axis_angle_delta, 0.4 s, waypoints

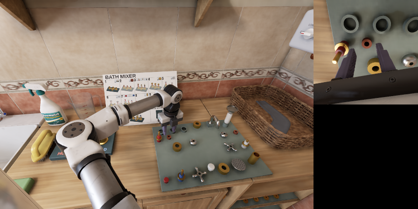R 696 207 943, 0 1 -100, 78 -63 0, 40. Base. Head 28 37. Camera 247 40 1475, 70 37 -61, 47 -88 0

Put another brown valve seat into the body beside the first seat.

position: 0.0 -0.2 -3.6; rotation: -0.39 -0.92 -0.09 0.2
base: 0.0 0.0 0.0
head: -0.1 0.0
